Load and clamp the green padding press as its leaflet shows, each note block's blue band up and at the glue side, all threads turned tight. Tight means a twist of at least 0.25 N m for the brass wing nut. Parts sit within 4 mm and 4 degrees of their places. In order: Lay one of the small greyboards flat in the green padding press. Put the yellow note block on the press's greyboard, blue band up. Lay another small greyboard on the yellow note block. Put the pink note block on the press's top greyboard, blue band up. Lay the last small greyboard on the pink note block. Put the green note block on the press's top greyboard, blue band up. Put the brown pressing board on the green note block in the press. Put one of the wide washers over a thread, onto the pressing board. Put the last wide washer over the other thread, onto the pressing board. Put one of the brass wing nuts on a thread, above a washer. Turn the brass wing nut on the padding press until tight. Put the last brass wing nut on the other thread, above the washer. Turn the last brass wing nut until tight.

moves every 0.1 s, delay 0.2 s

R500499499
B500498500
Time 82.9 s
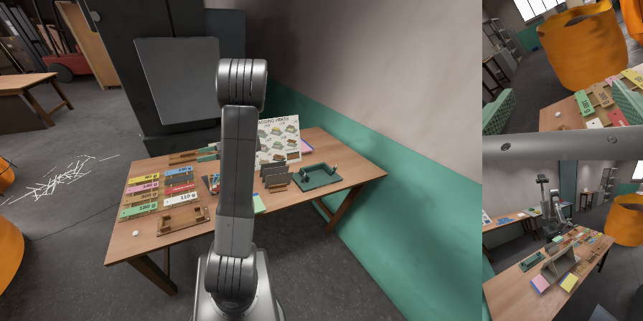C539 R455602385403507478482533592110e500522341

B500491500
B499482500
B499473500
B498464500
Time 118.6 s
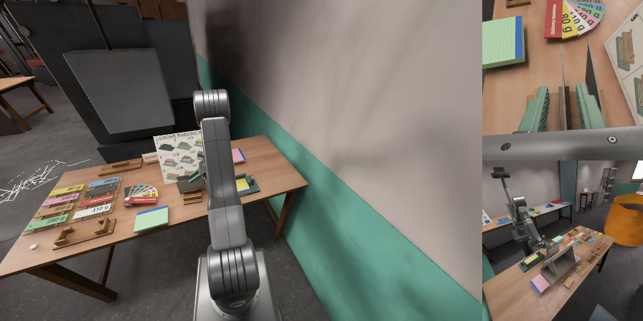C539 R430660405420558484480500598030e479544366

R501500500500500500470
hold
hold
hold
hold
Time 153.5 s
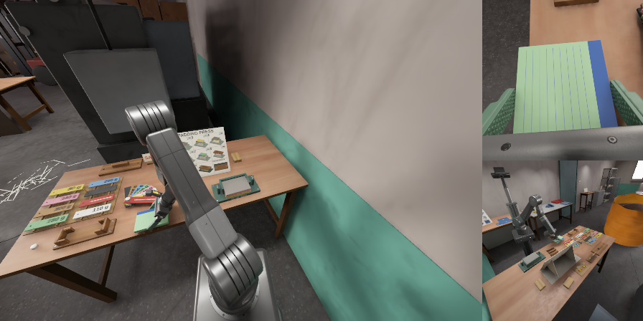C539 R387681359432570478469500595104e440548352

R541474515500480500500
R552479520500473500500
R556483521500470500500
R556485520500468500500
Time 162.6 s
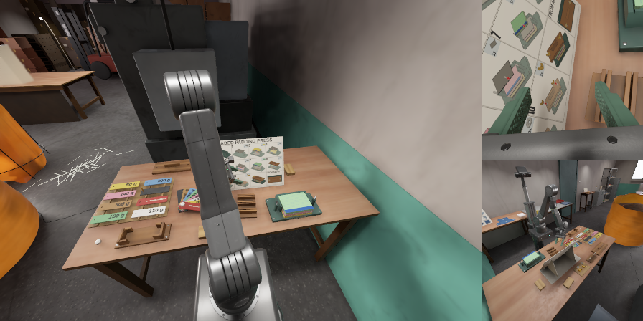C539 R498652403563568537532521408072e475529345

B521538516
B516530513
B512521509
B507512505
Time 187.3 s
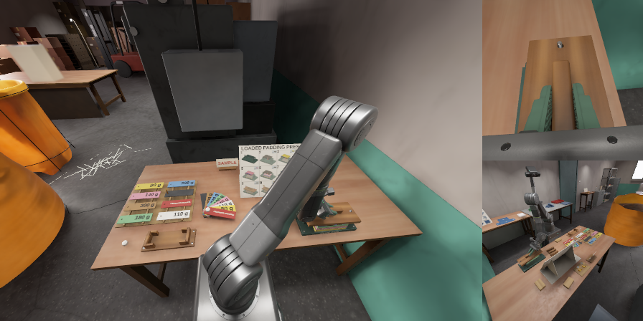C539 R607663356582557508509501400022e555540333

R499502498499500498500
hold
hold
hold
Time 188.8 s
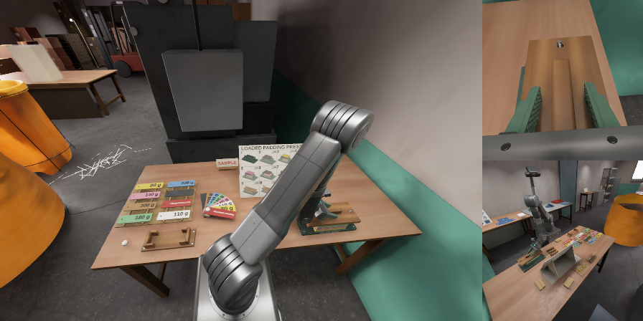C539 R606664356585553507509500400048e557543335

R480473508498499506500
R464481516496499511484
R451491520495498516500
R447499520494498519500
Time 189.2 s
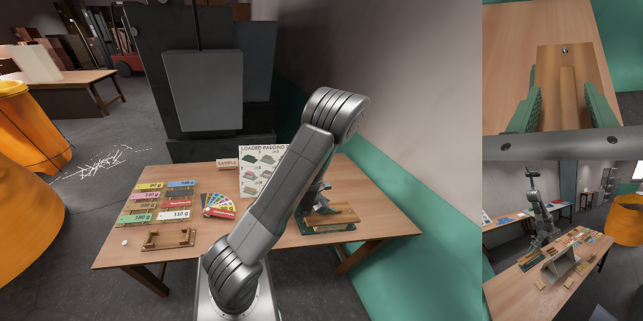C539 R601655359581558507510498400048e548535333

R451503517493498518500
R456503514494498517500
R461504510495499516500
R464503507495499515500
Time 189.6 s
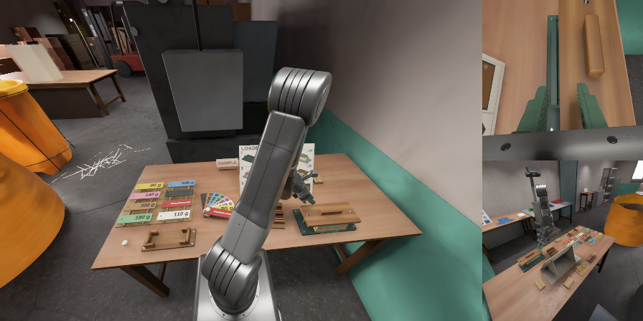C539 R580655367563577503514492401032e529526335

R467504505494499514500
R467505504494498515500
R467505502494498516500
R466506500494499517500
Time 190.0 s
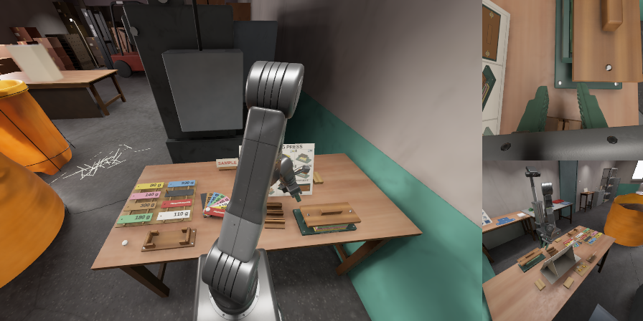C539 R565657371545589498518489402032e517523338

R463508498493498520500
R459510495492498524500
R459512490491497527500
R461514485490497528500
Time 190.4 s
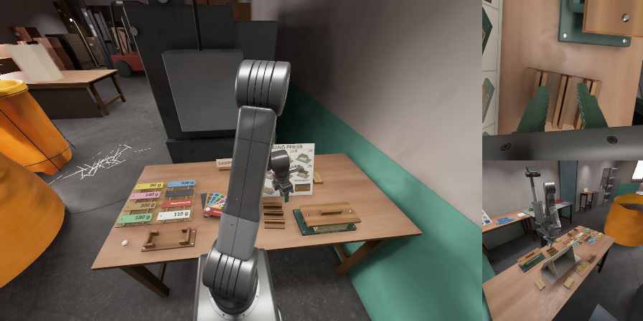C539 R550660371519598491525486404032e511523340

R466515479490497529500
R472514475490497528500
R482512474492498523500
R490510477494499517500
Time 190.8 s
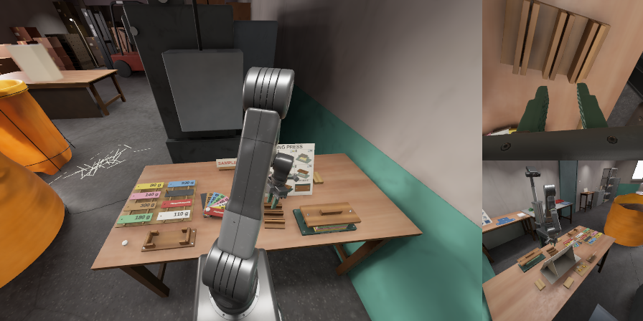C539 R535666365480595478536486408032e515527345

R496506486496499510500
hold
R499499498
hold
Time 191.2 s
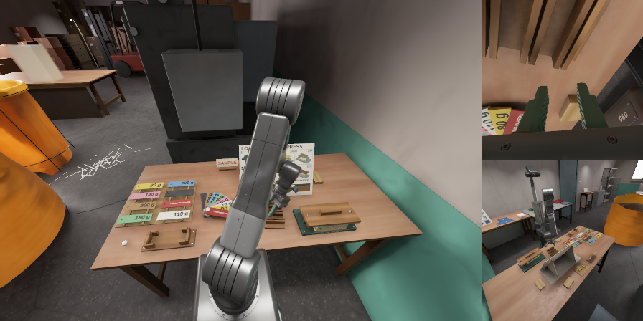C539 R530669358461587470541488410032e523533350

hold
hold
R500500498
R500500497
R500500498
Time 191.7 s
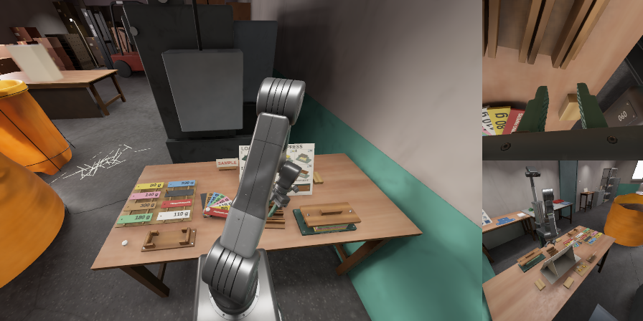C539 R531669358461587470541487410032e524534350

hold
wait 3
B502500500
B505500500
B508500500
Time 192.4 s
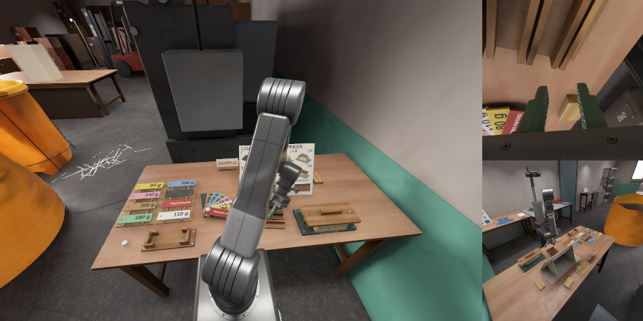C539 R531669357461587470541487410032e524534350

B509500500
B509500500
B509500500
B508500500
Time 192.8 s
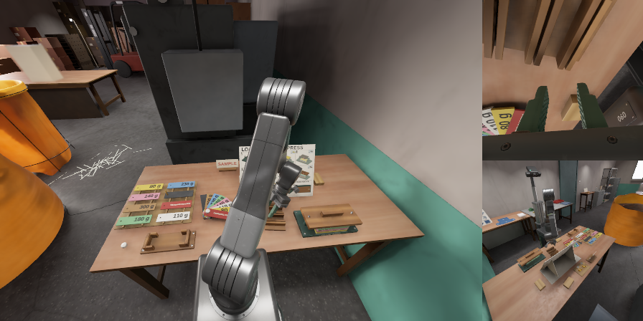C539 R531669357461587470541487410032e524534350

B506500500
hold
hold
B500500500
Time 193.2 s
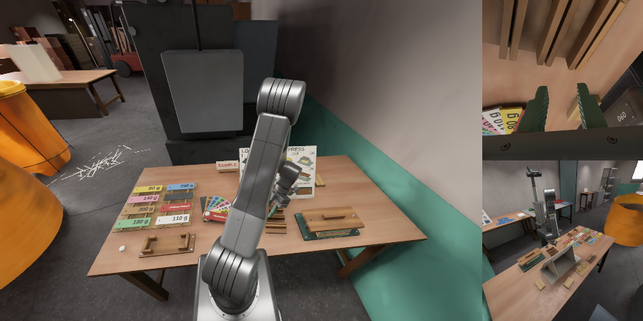C539 R531670357461587470541487410032e524534350

B502500500
B503500500
B504500500
B504500500
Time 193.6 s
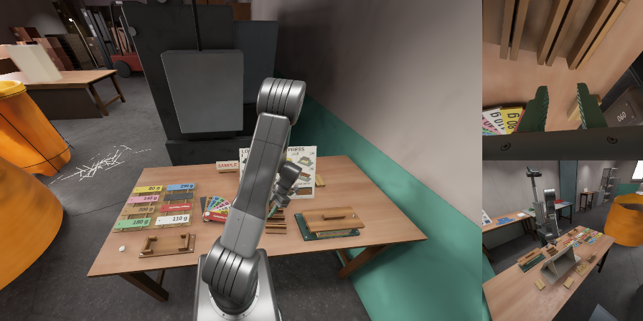C539 R531669358461587470541487410032e524534350

B504500500
B505500500
B505500500
B505500500
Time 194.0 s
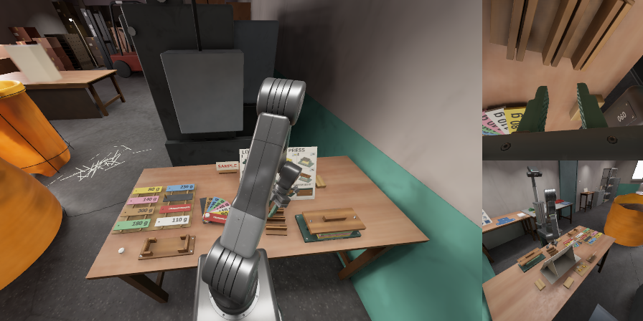C539 R531669357461587470541487410032e524534350

B505500500
B505500500
B504500500
B503500500
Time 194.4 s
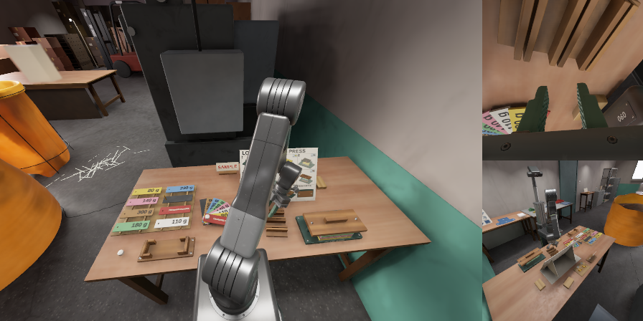C539 R531669358461587470541487410032e524534350

B503500500
hold
hold
hold
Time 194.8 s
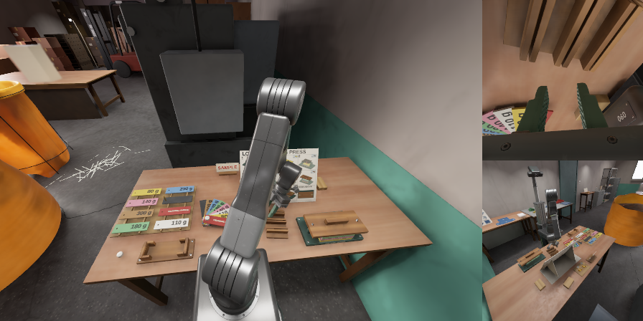C539 R531669358461587470541487410032e524534350

hold
R494490507501499499500
R488480516502497499500
R481470523503495498500
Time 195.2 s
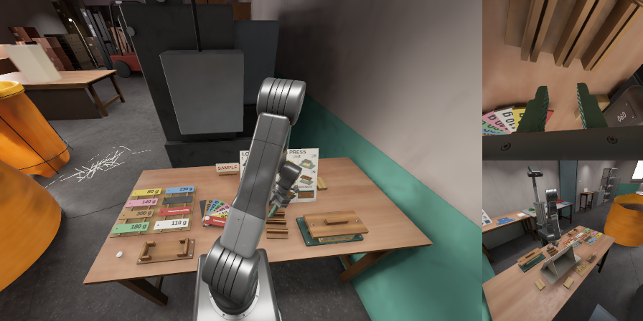C539 R531669358461587470541487410032e524534350

R475464528504494498500
R470461531503494498500
R468461532501494498500
R467463532500494497500
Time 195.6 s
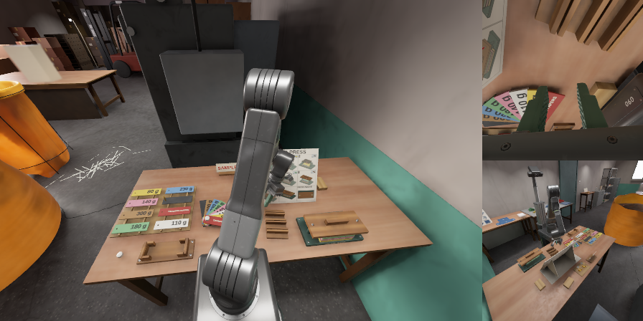C539 R522656369466590471547490412032e510525343

R465466533500494497500
R464469534500494497500
R464472536499493496500
R465476539499493496500
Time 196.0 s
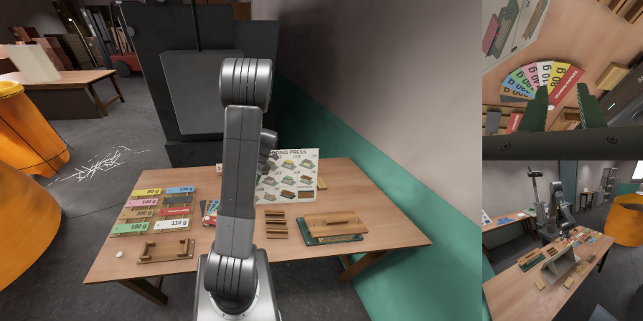C539 R510642382472591469554488417032e501522340

R465481542501494497500
R468487546502494498500
R471492549503494499500
R478501553505493500500
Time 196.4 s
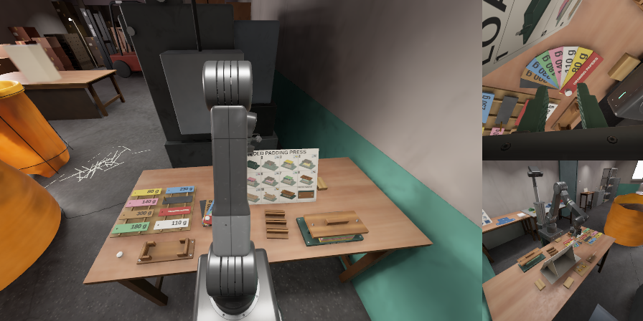C539 R495632399481592466561484422032e492524344

R486510556508492502500
R498520555509491503500
R508527552510490503500
R519534546511489503500
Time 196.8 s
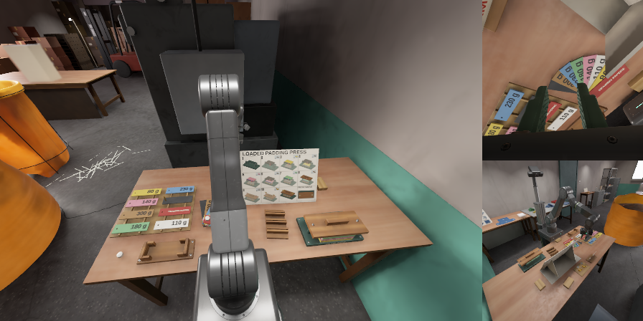C539 R485631422485594471569489429032e487534357

R528538539512489502500
R536541528512487501500
R541542519511485499500
R543542507509483496500
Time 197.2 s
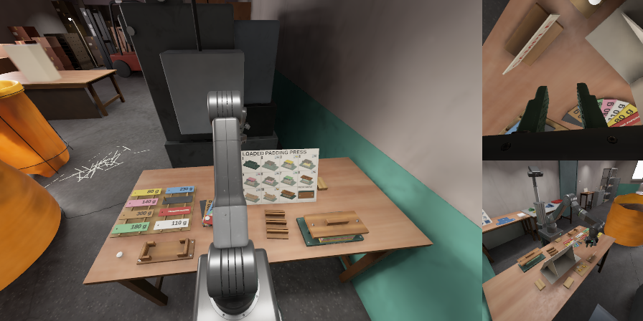C540 R492645442485597482580501440032e489547370

R541540498508483494500
R533532492506485494500
R523522491503488495500
R512511493
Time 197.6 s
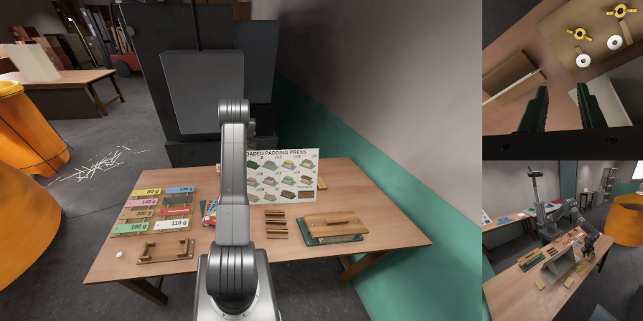C540 R509663447493599492592504461032e495554375

R504503497501498499500
hold
hold
hold
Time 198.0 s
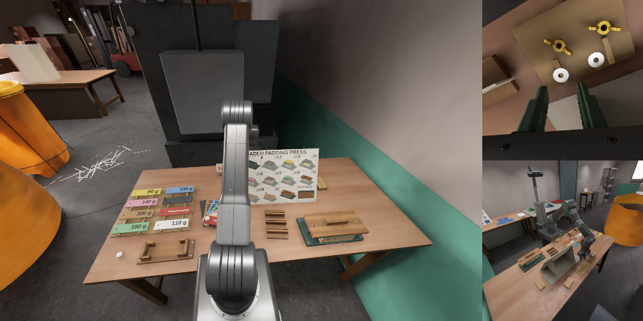C540 R515669445498600494596501472032e497555376

hold
hold
R500499500
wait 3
R498511497500498500500
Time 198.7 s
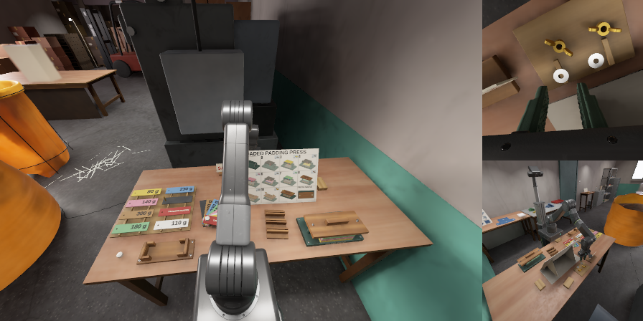C540 R515669445498600495596501472032e497555376

R497523496500497500500
R497528496500497500500
R498525496
R499521496
R499517498
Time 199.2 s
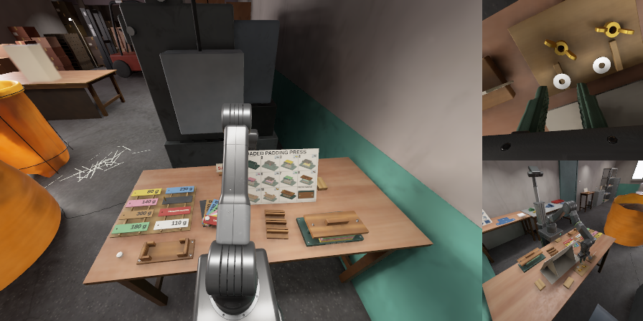C540 R514677444498600494597501475032e497559379

R499510499
R500503499
hold
hold
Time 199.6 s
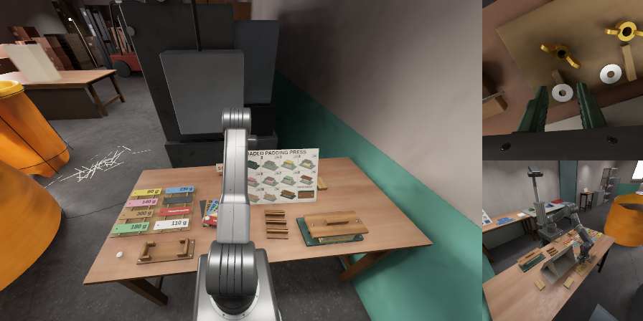C540 R514685444498600494597501475032e496563381

R500499499500500500487
hold
hold
hold
hold
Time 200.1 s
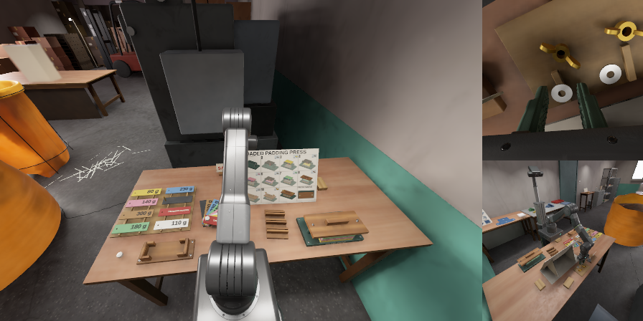C540 R514685443498600494597501475024e497563381

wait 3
R500486500
R501471501
R507459507501501500500
R515453512502503500500
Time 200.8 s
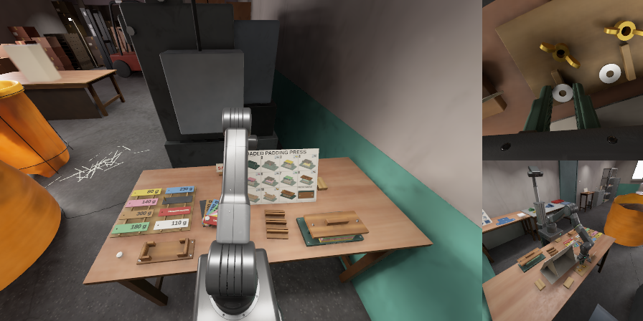C540 R514681444498600494597501475023e497560379

R522448512506508500500
R526445508509512500500
R530443503510516499500
R531444500511519499500
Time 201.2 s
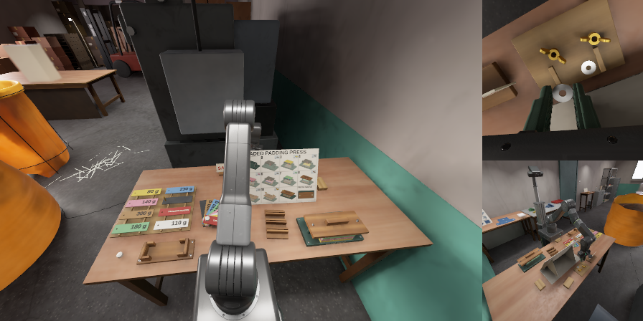C540 R520664448498600499595502470023e499553374

R533445496511521500500
R534446492511522501500
R535448488511523502500
R536450484511524502500
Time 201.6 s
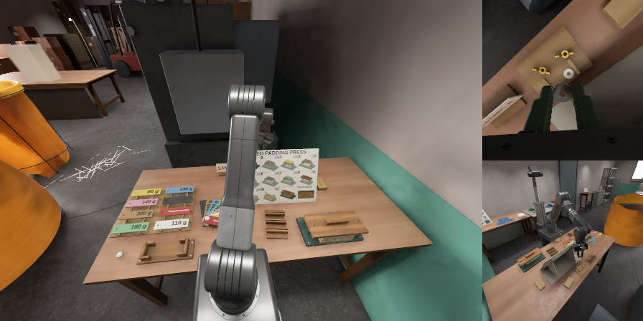C539 R535637448501599517581509442023e506536358

R538454478511527503500
R538459472510528504500
R536468465509529504500
R534477459507530505500
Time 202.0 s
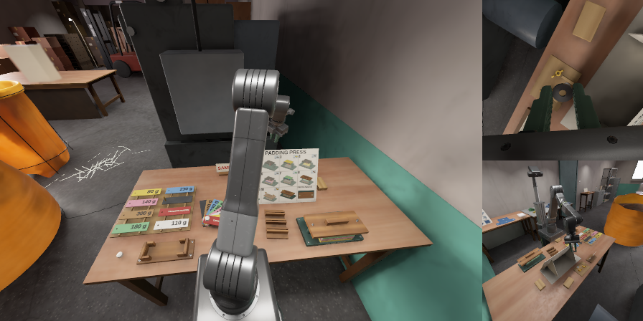C539 R551616440506595532553524419023e510524342

R532488451506530507500
R529498446504529507500
R525509443501529507500
R521517442500528508500
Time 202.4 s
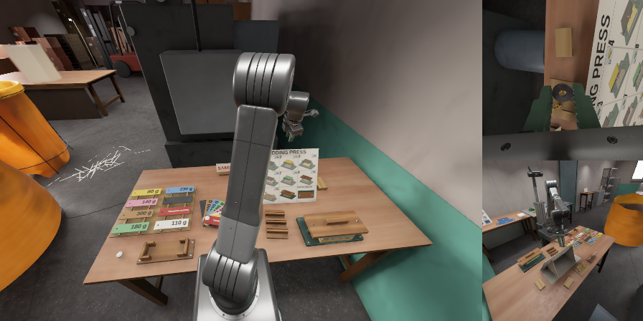C539 R564608424513592538517535408023e510518330

R517523442499526508500
R514527442497524508500
R511531443496523508500
R509533444495523508500
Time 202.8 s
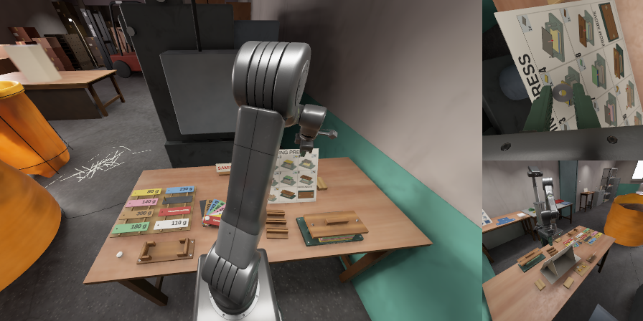C539 R574615400517593533474536411023e511514320

R506535445494522507500
R505537447494521507500
R504539448493521508500
R502540448493520508500
